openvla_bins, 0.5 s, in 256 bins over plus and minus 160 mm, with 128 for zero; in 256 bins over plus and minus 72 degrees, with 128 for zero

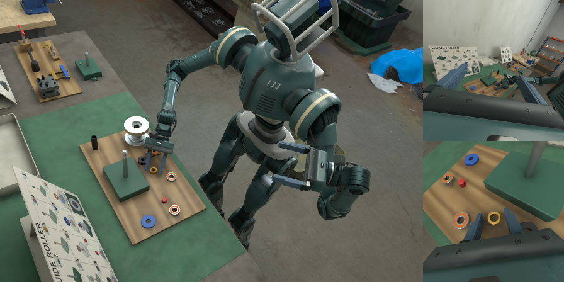R -228 112 1330, -23 97 -3, -97 -23 0, 46. L 188 55 923, -96 -24 12, 26 -72 64, 110. Base. Camera 1095, 15 -68 -72

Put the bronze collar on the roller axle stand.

128 128 128 128 128 127 1 128 128 128 128 128 128 255 128 128 128
